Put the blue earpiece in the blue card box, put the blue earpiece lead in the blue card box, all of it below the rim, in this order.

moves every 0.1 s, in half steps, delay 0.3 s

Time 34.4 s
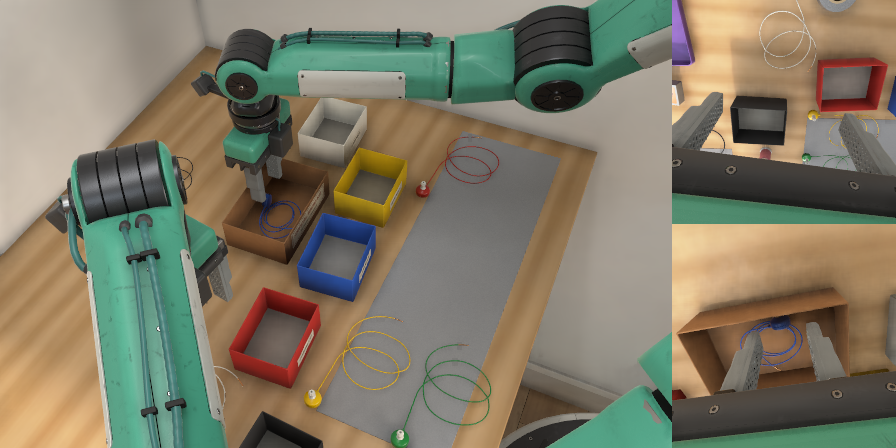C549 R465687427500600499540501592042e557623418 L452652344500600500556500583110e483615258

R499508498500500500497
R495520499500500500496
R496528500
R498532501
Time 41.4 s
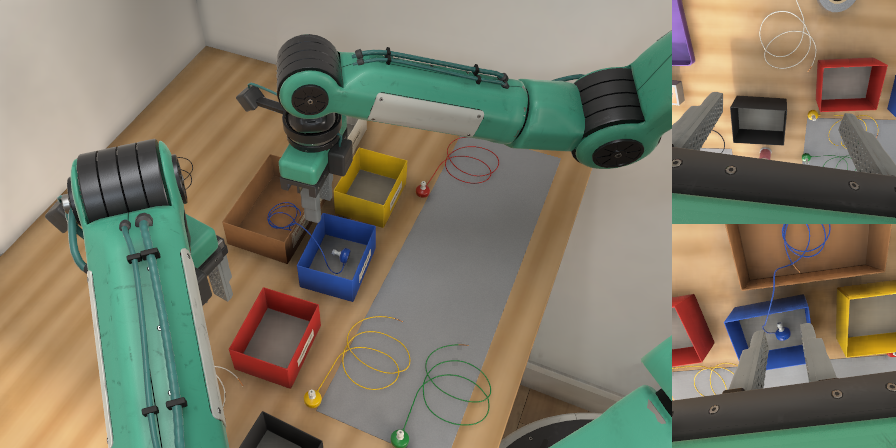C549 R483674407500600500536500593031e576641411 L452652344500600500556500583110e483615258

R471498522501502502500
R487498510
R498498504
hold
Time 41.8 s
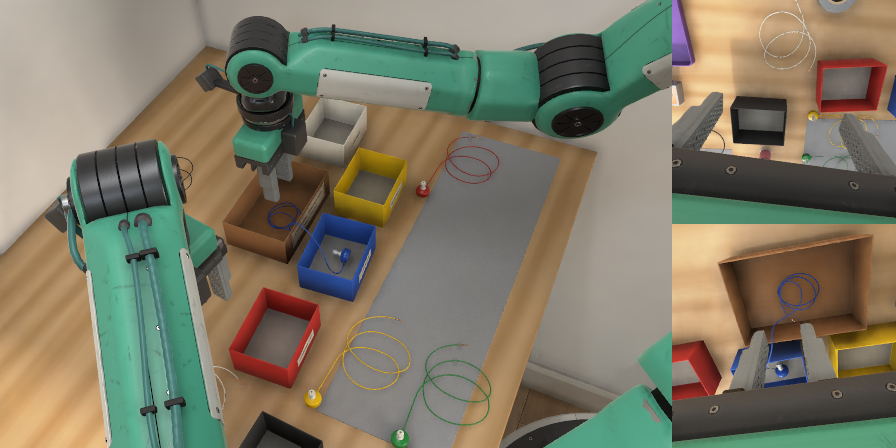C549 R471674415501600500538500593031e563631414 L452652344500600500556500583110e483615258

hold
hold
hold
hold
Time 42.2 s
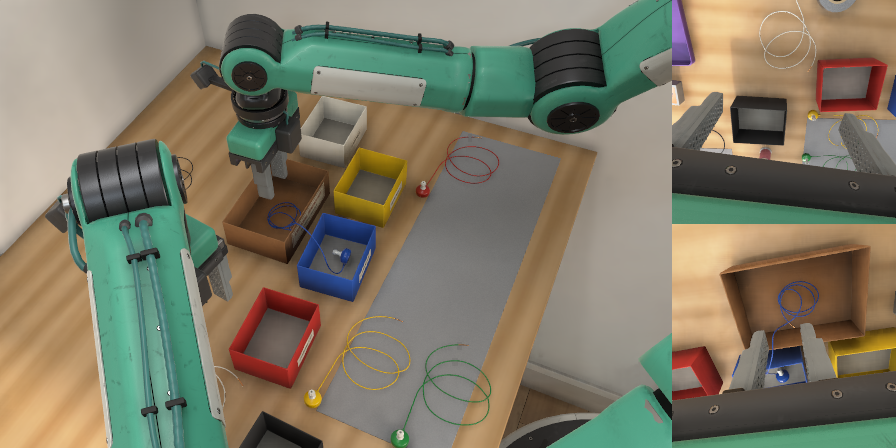C549 R469674416500600500538500592031e562629414 L452652344500600500556500583110e483615258

hold
hold
hold
hold
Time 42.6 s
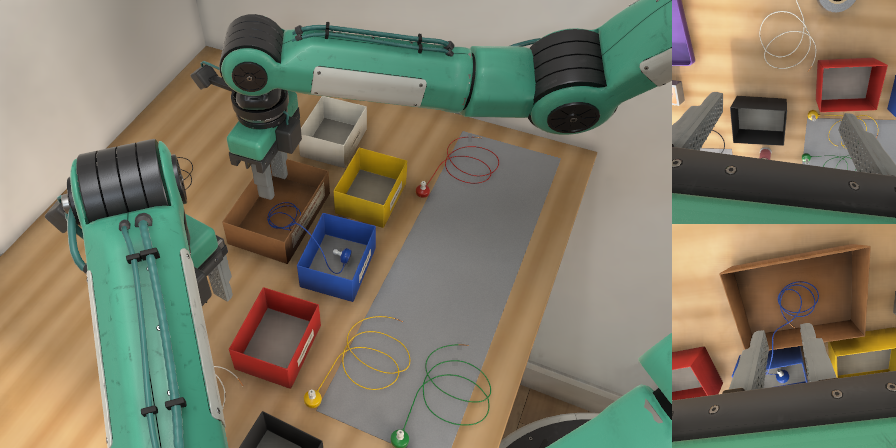C549 R469674416500600500538500592031e562629414 L452652344500600500556500583110e483615258

hold
hold
hold
hold
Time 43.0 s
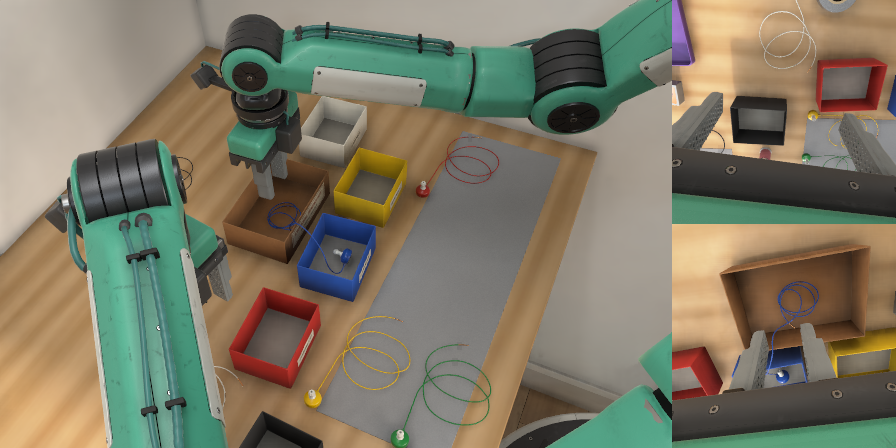C549 R469674416500600500538500592031e562629414 L452652344500600500556500583110e483615258

hold
hold
hold
hold
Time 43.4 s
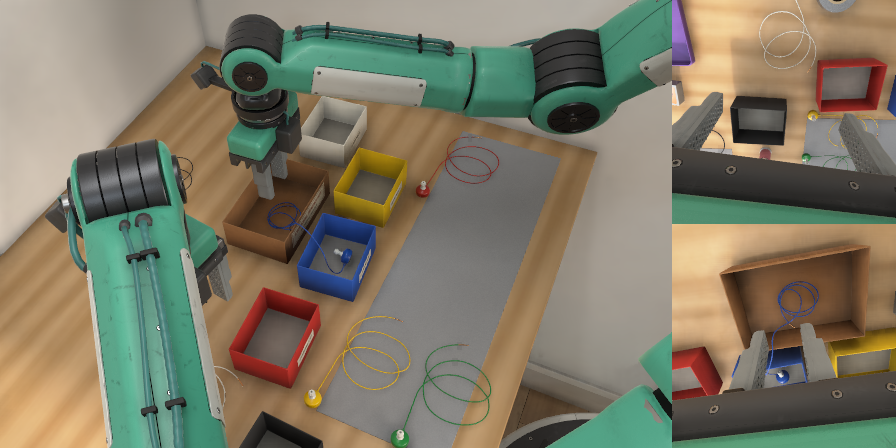C549 R469674416500600500538500592031e562629414 L452652344500600500556500583110e483615258

hold
hold
hold
hold
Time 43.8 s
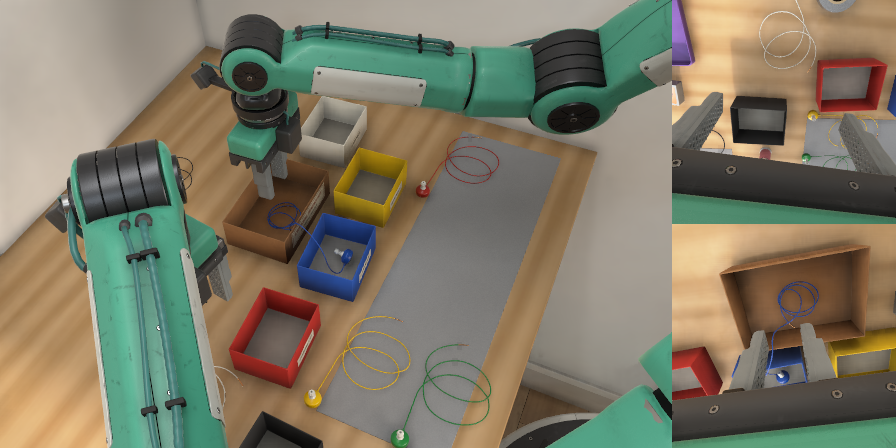C549 R469674416500600500538500592031e562629414 L452652344500600500556500583110e483615258

hold
hold
hold
hold
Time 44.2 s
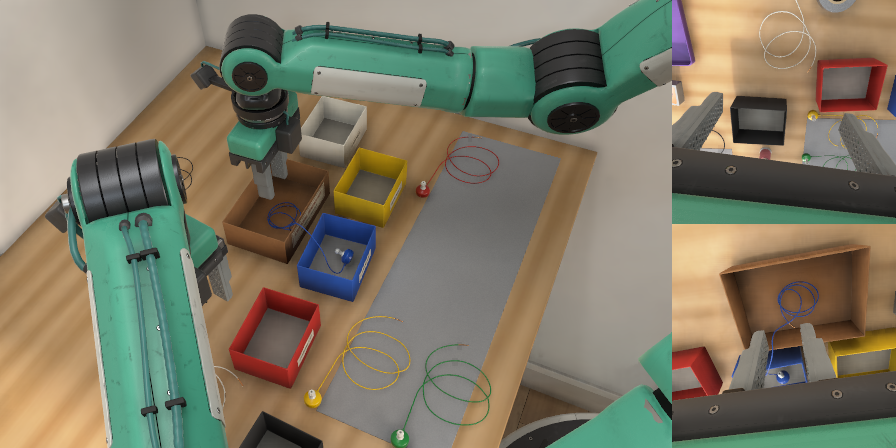C549 R469674416500600500538500592031e562629414 L452652344500600500556500583110e483615258

hold
hold
hold
hold
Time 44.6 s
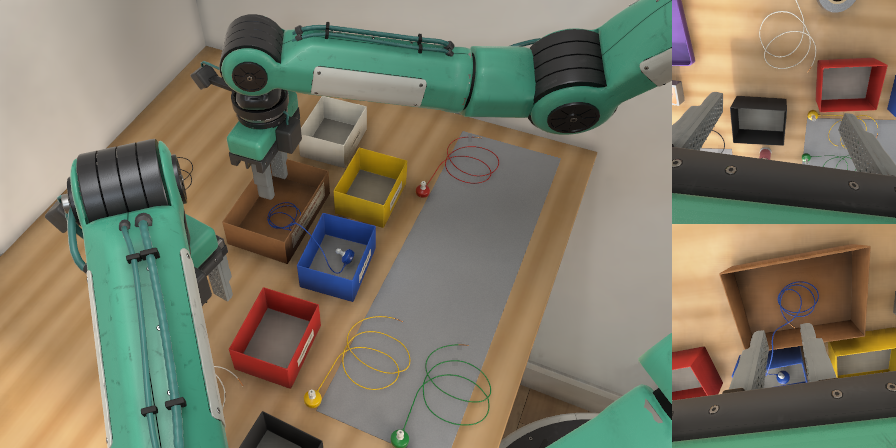C549 R469674416500600500538500592031e562629414 L452652344500600500556500583110e483615258

hold
hold
hold
hold
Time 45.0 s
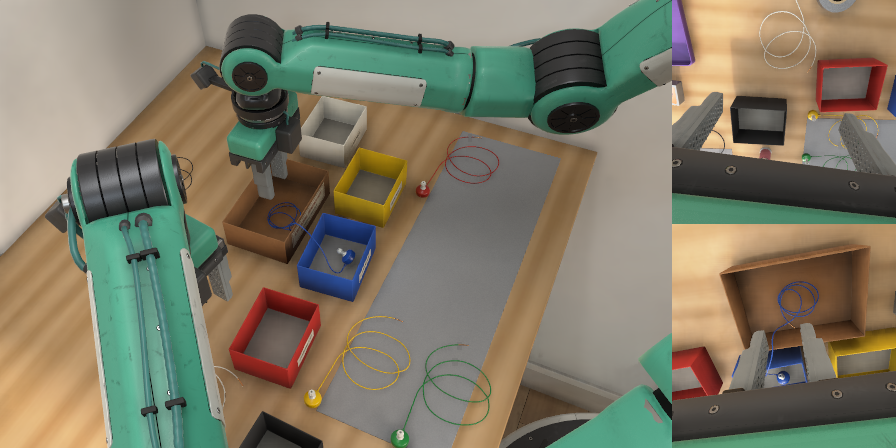C549 R469674416500600500538500592031e562629414 L452652344500600500556500583110e483615258

R500512500498500501494
R497530499498500501484
R495548499
R493558497
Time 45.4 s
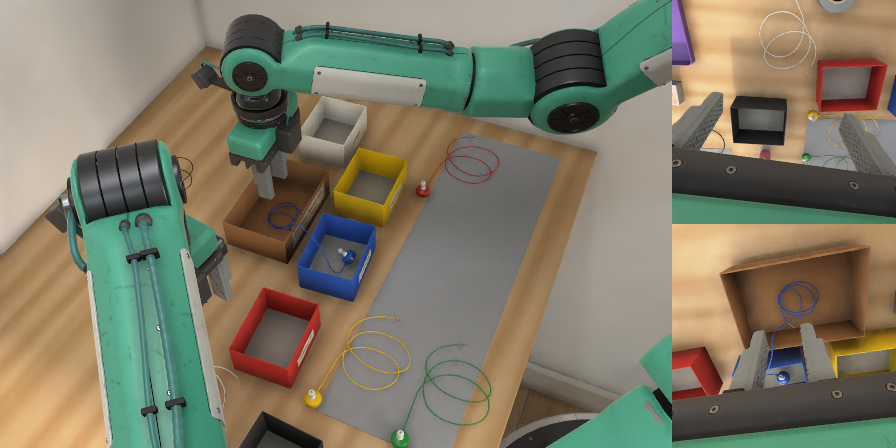C549 R469675416500600500538500592031e562629414 L452652344500600500556500583110e483615258

R496560498
R500554500
R503546501
R503538501
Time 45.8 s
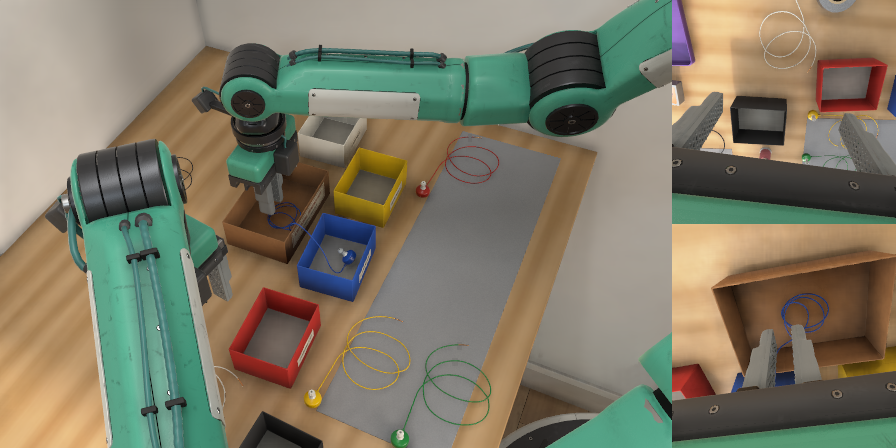C549 R468686415500600499538501592015e561629413 L452652344500600500556500583110e483615258

R503526501
R503514501
R503506501
hold
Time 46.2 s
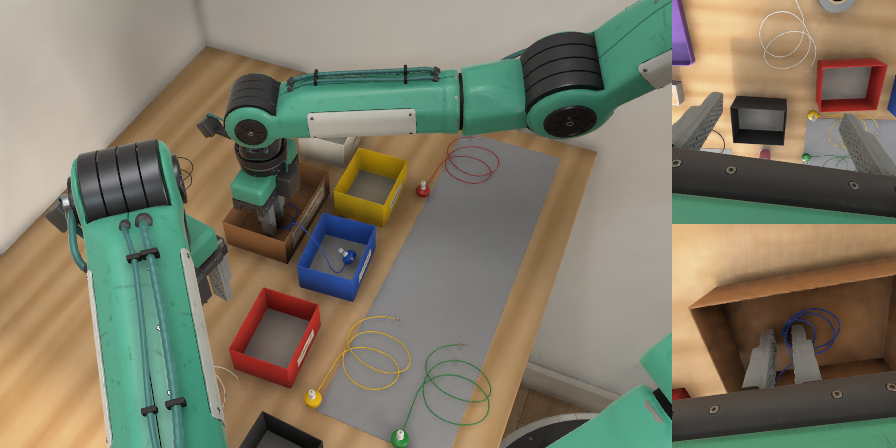C549 R467696415500600499538501592015e560628411 L452652344500600500556500583110e483615258

hold
hold
R503504501500500500484
hold
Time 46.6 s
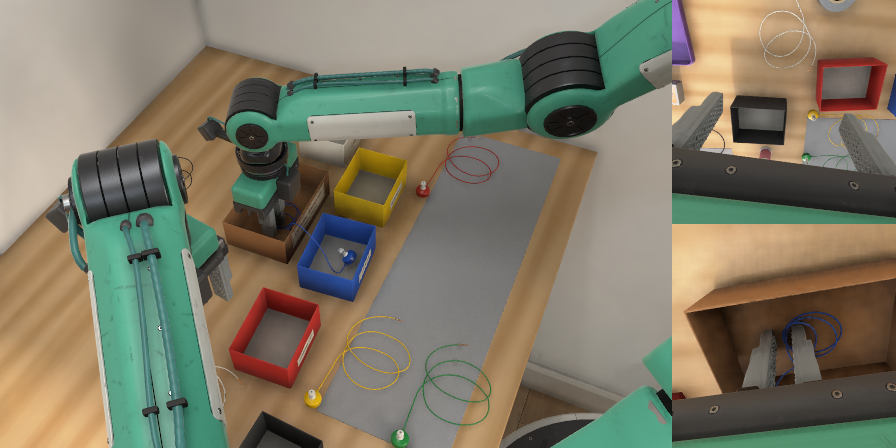C549 R467697415500600500538501592015e559627411 L452652344500600500556500583110e483615258

hold
hold
hold
hold
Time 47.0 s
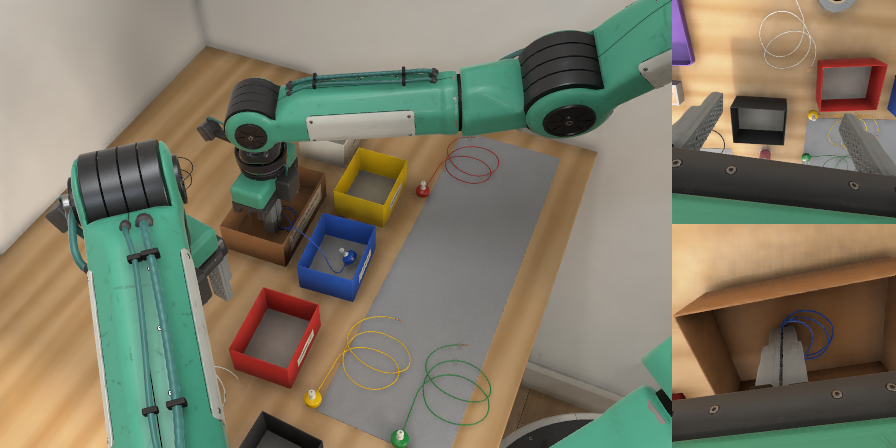C549 R467697415500600500538500593000e559627411 L452652344500600500556500583110e483615258

hold
hold
hold
hold
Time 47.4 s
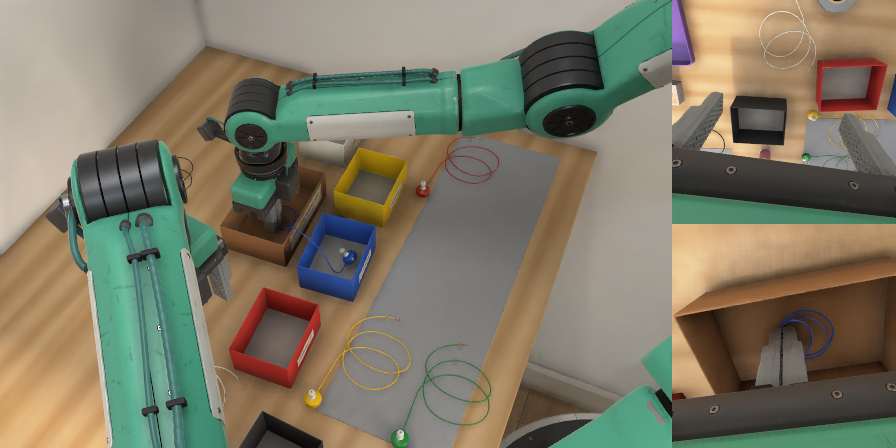C549 R467697415500600500538500593000e559627411 L452652344500600500556500583110e483615258

hold
hold
hold
hold
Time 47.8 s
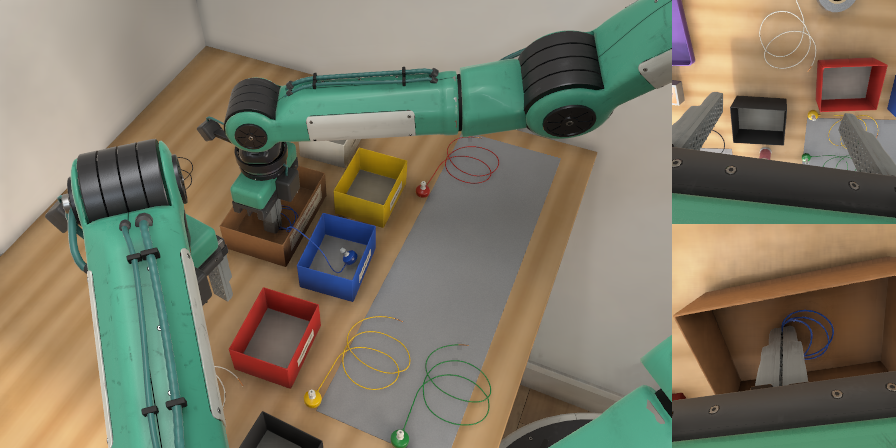C549 R467697415500600500538500593000e559627411 L452652344500600500556500583110e483615258

hold
hold
hold
hold
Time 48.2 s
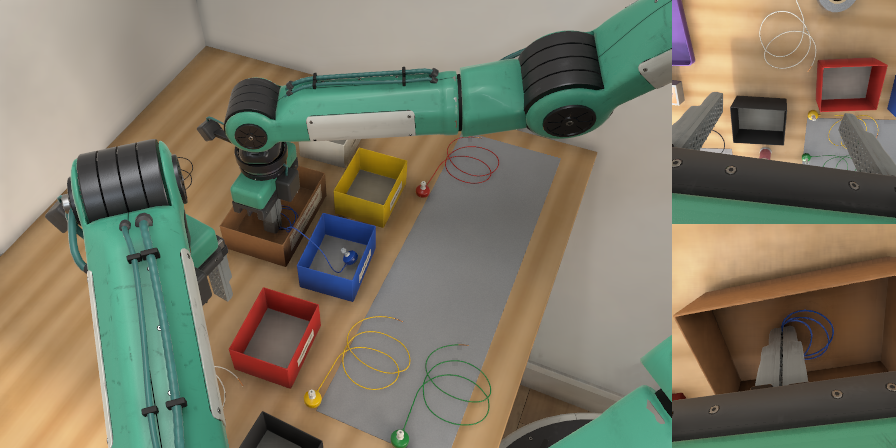C549 R467697415500600500538500593000e559627411 L452652344500600500556500583110e483615258

hold
hold
hold
hold
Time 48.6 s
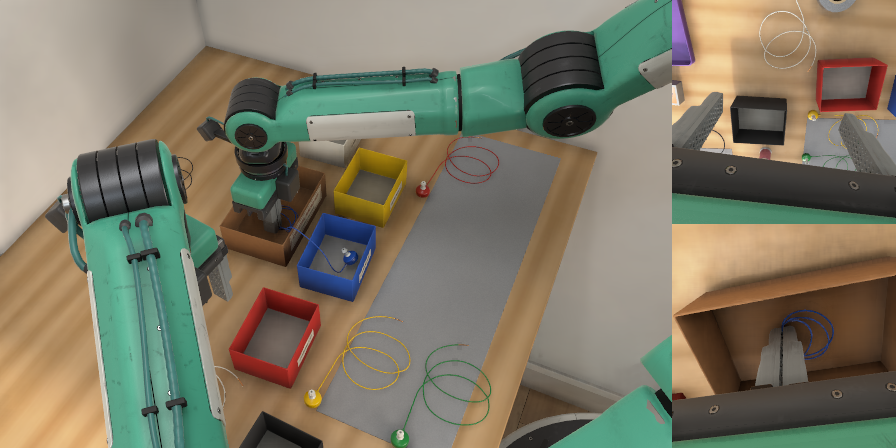C549 R467697415500600500538500593000e559627411 L452652344500600500556500583110e483615258

hold
hold
hold
hold
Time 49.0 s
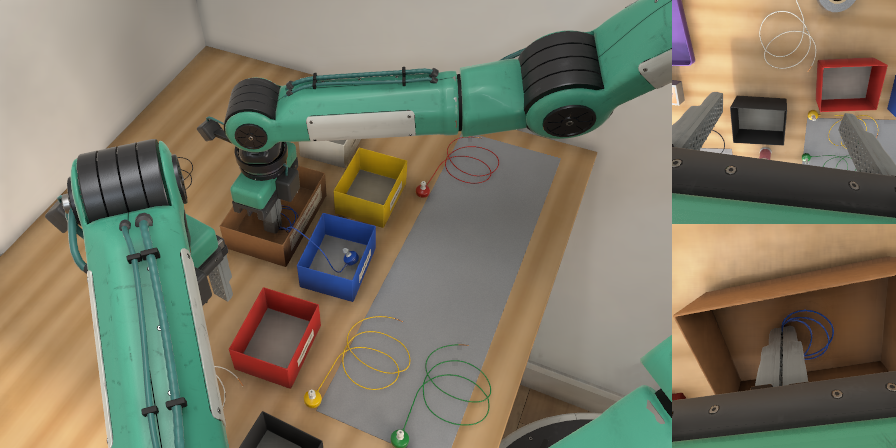C549 R467697415500600500538500593000e559627411 L452652344500600500556500583110e483615258

hold
hold
hold
hold
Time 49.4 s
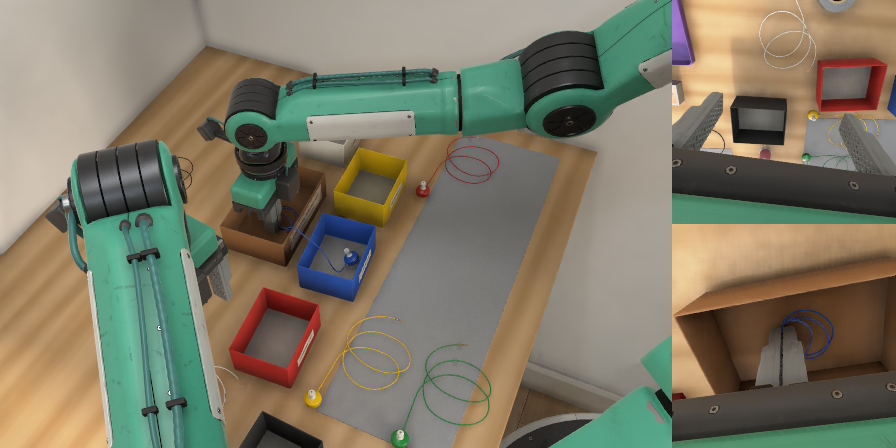C549 R467697415500600500538500593000e559627411 L452652344500600500556500583110e483615258

hold
hold
hold
hold
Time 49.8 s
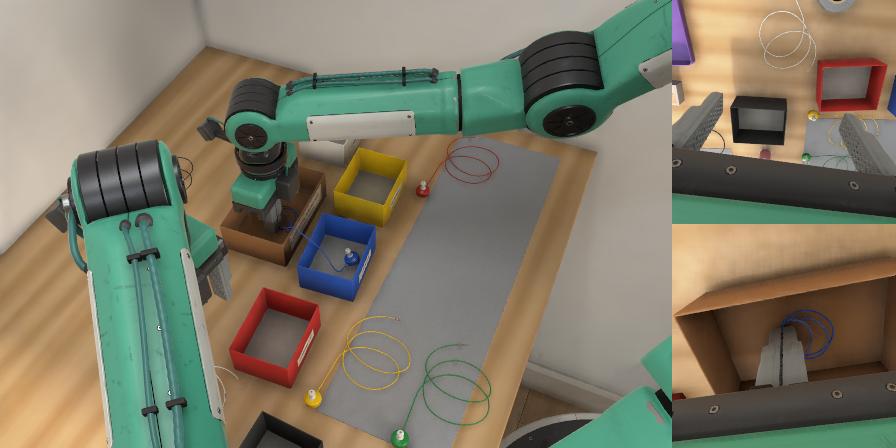C549 R467697415500600500538500593000e559627411 L452652344500600500556500583110e483615258

hold
hold
hold
hold
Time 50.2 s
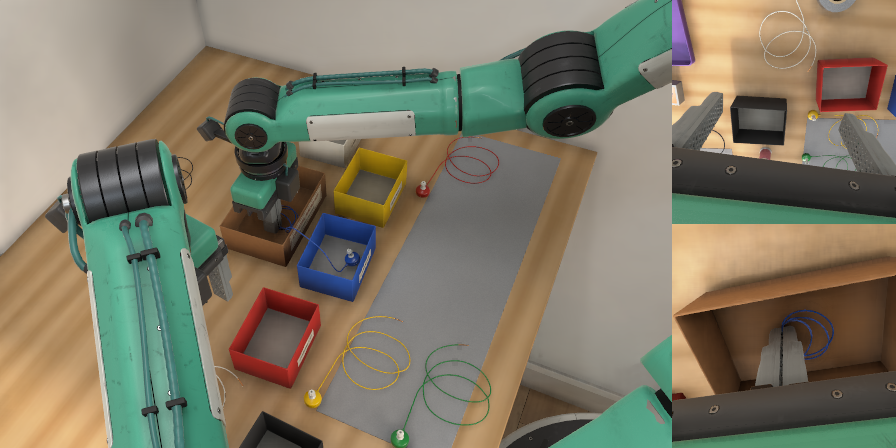C549 R467697415500600500538500593000e559627411 L452652344500600500556500583110e483615258

hold
hold
hold
hold
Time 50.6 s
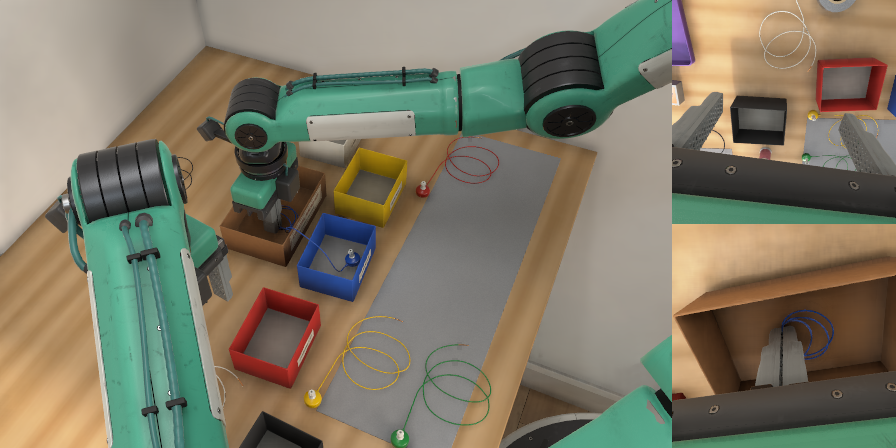C549 R467697415500600500538500593000e559627411 L452652344500600500556500583110e483615258

hold
hold
hold
R504484500501504502500
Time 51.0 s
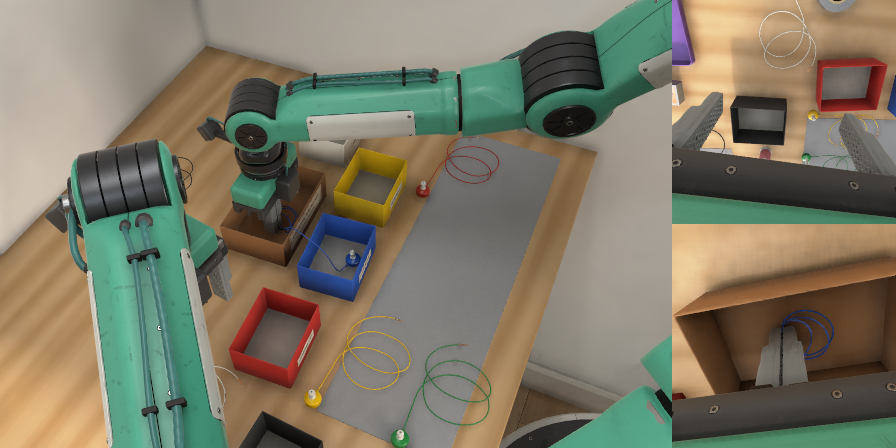C549 R467697415500600500538500593000e559627411 L452652344500600500556500583110e483615258

R504462500499506503500
R504432500500506504500
R503410498500510507500
R509400492499516510500e515512510
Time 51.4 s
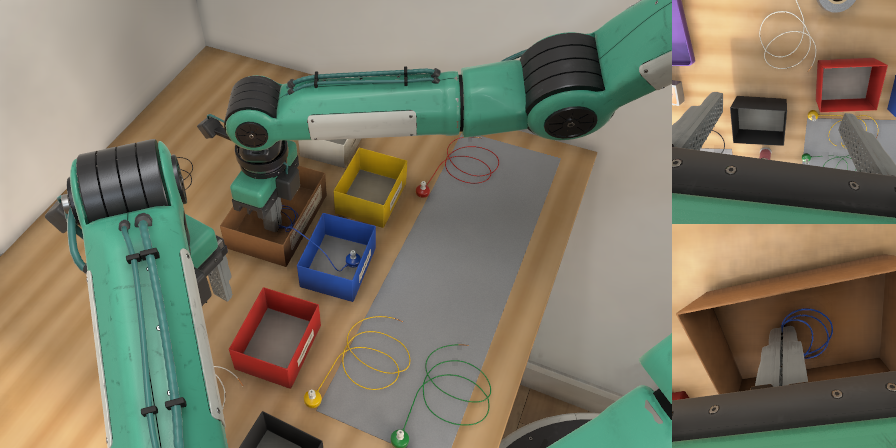C549 R467695415499600500540500592000e560628411 L452652344500600500556500583110e483615258

R518402487497522511500
R527408484497526514500
R533414478495530515500
R538420475496534516500
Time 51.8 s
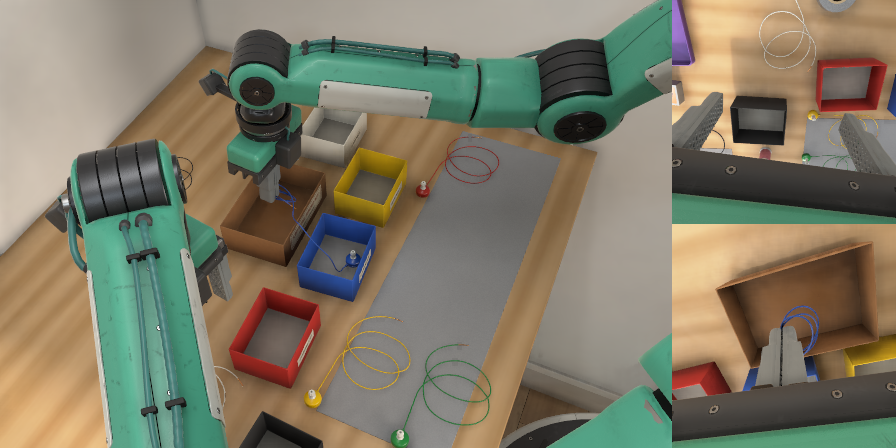C549 R468676414493600500548503588000e564631412 L452652344500600500556500583110e483615258

R541426471495534515500
R548442467494534513500
R551458465492536510500
R556478462491536508500e540526478
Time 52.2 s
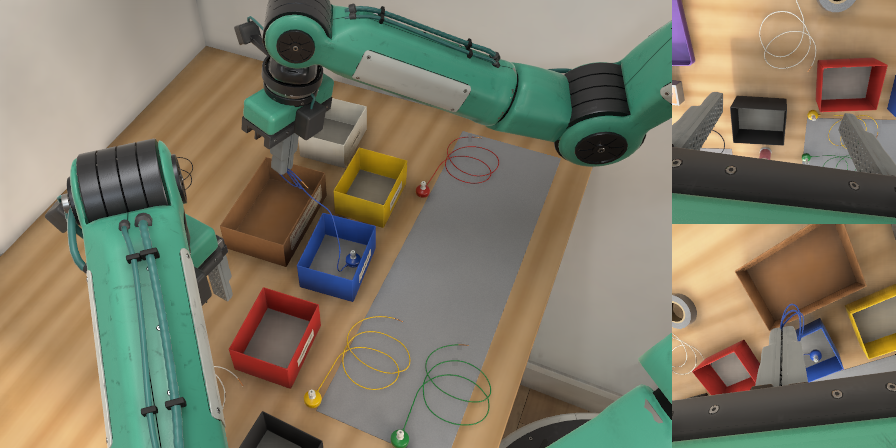C549 R475658410481598500566513574000e571638409 L452652344500600500556500583110e483615258

R558494461491536505500e544526488
R549516468493536500500e539522491
R535534477492534495500e530516491
R521550488492532491500e520510498
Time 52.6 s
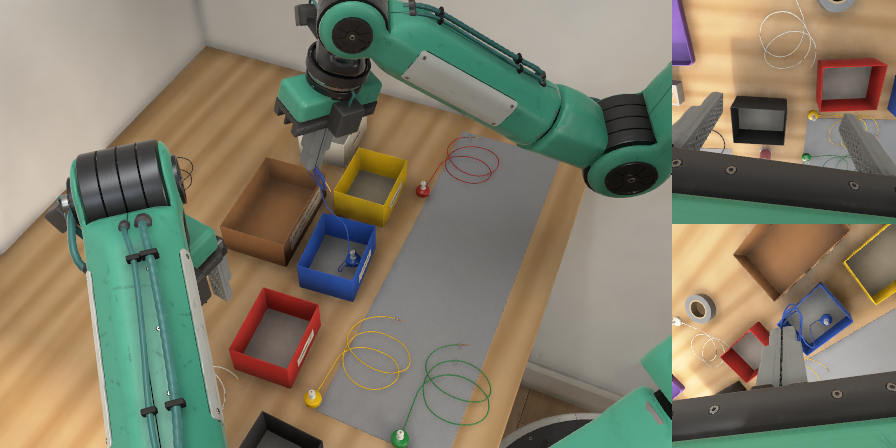C549 R486651402474597500582522553000e578644402 L452652344500600500556500583110e483615258

R511558496491528489500e509504511
R506550499494520490500e503502510
R503532501496514493500
R502514499
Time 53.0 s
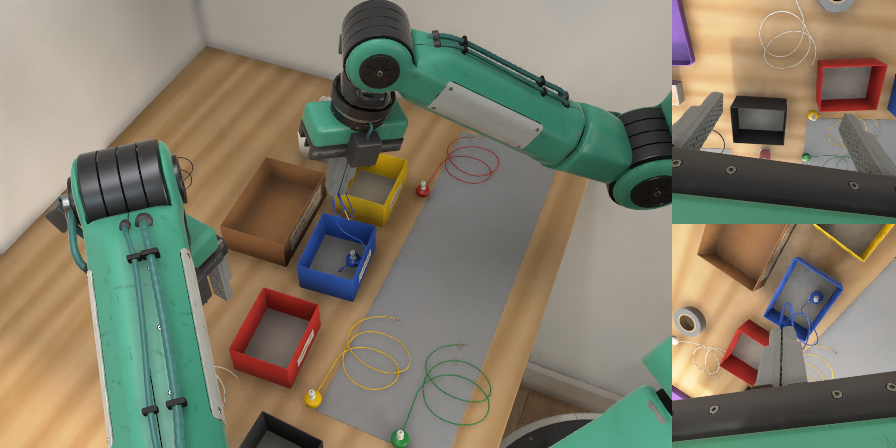C549 R492659398478598501593520530000e586648401 L452652344500600500556500583110e483615258

hold
hold
hold
hold
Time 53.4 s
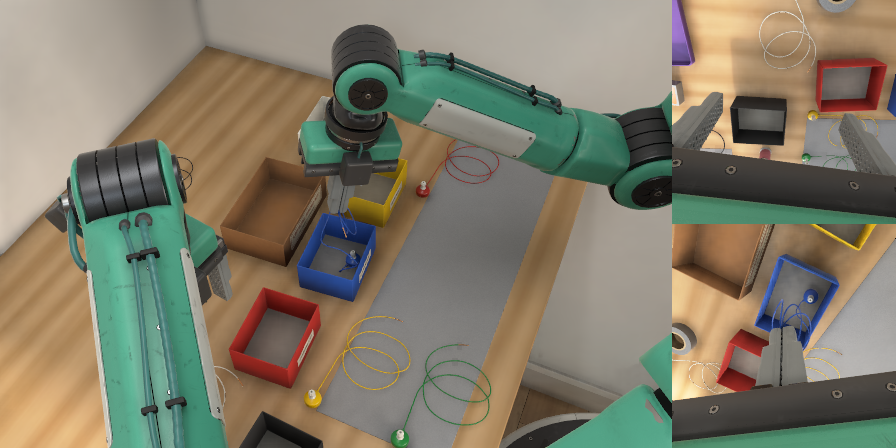C549 R492665398483598500596517522000e586648401 L452652344500600500556500583110e483615258

hold
hold
R502514511500504496500
R498534520499508491500
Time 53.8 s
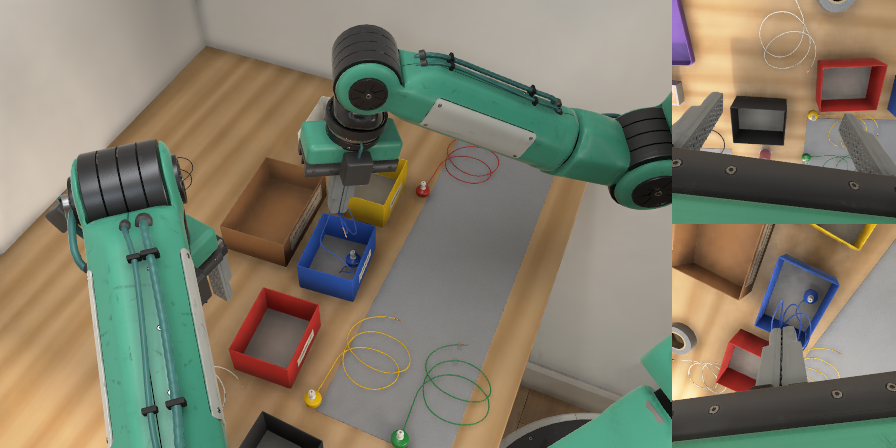C549 R492665398483598500596517522000e586648401 L452652344500600500556500583110e483615258

R495550526499512487500
R495558526498514485500
R499562517498514485500
R502560508500512484500
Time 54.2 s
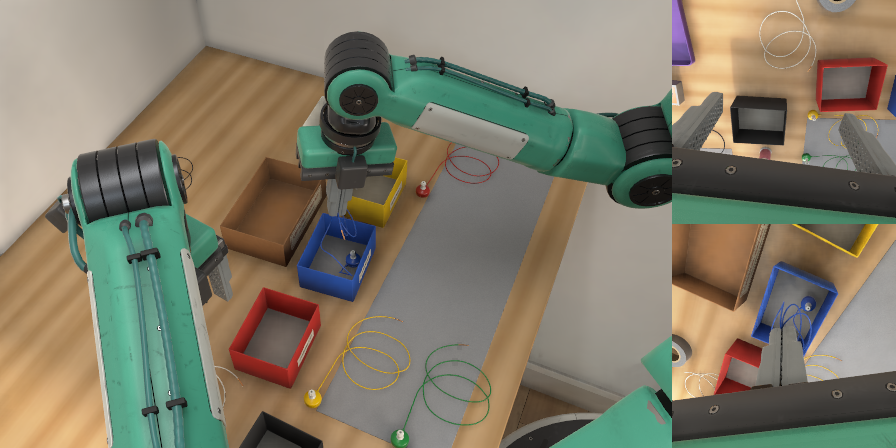C549 R491670400487599500598512518000e586648401 L452652344500600500556500583110e483615258

R502554503501508490500
R501548502
R503544501e503500505
R503534501
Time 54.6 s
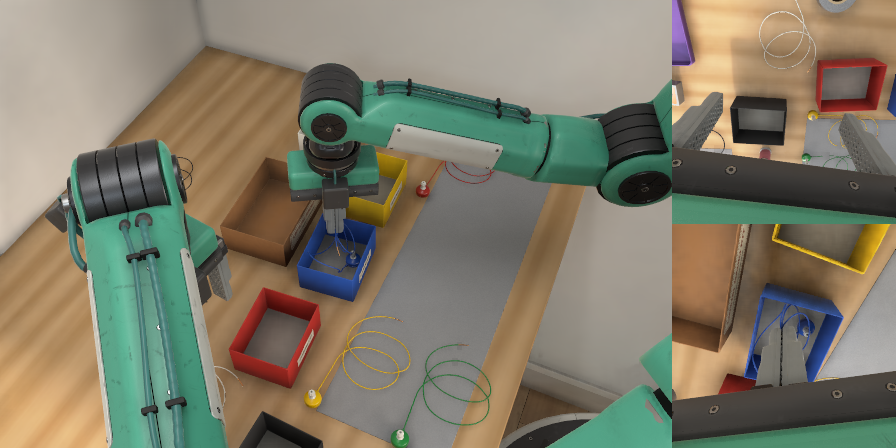C549 R491684404500600500600500509000e582646401 L452652344500600500556500583110e483615258

R503518501
R503506501498500501500
R503498501
hold
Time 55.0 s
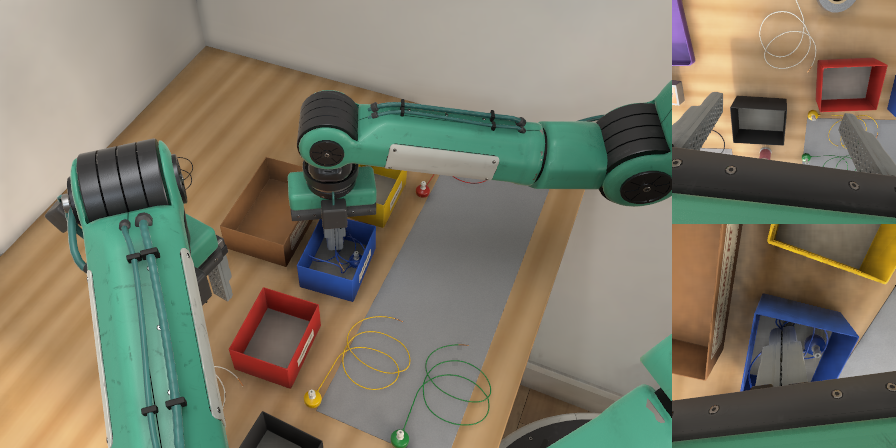C549 R491692404500600500600500508000e583646401 L452652344500600500556500583110e483615258

hold
hold
R503498501500500500513
hold
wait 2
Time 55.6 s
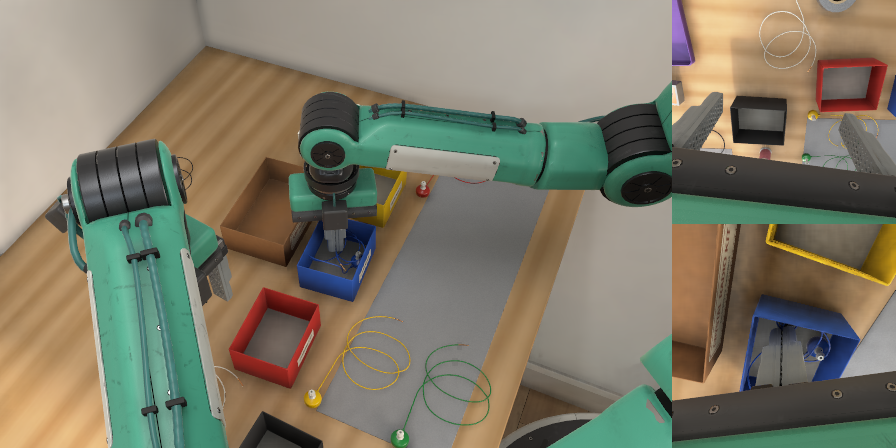C549 R491693404500600500600500508000e583646401 L452652344500600500556500583110e483615258

R502488499
R502470499
R502448499500500500506
R502432496501500502500
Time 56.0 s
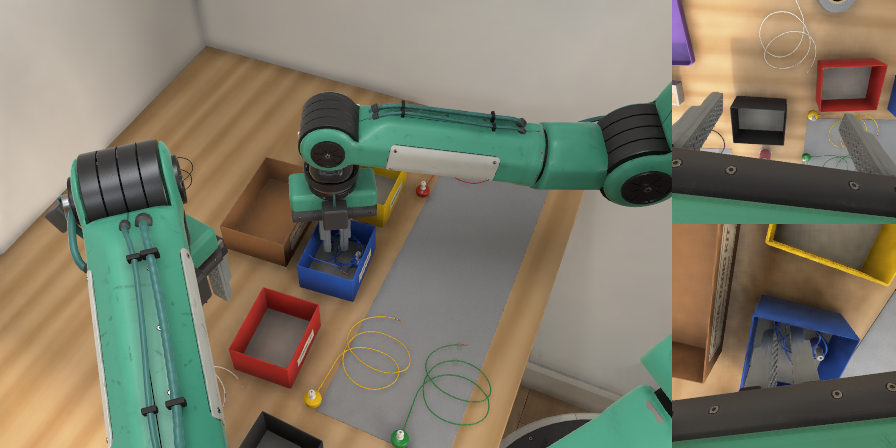C549 R491693404500600500600500508013e583646401 L452652344500600500556500583110e483615258

R504422491500500507540e496496516
R505416485499500514540e503500528
R506426487500500516540e504502519
R505444490501500513500e502500503
